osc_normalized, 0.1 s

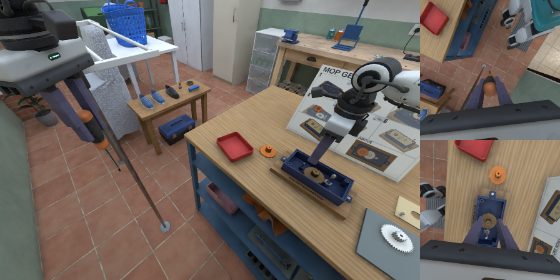R 495 -327 975, 1 0 -100, 72 -70 1, 41. L 409 270 1139, 0 0 -100, -98 18 0, 29. Camera 152 3 1370, 71 2 -70, 3 -100 0

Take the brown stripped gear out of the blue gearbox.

[-0.038, -0.031, -0.002, 0.000, 0.000, 0.000, 0.36, 0.000, 0.000, 0.000, 0.000, 0.000, 0.000, 1.00]
